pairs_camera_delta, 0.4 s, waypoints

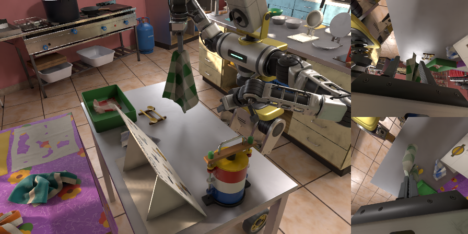R 23 -301 1149, 4 83 56, -19 56 -81, 2. L 200 -36 1032, -24 23 94, -93 23 -29, 51. Base. Camera 757, -4 -83 -56

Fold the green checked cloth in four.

R: position x=+9 y=+9 z=-16 rotation rx=-0.2 ry=+1.4 rz=+1.3 grip=-2 | L: position x=+0 y=+0 z=+0
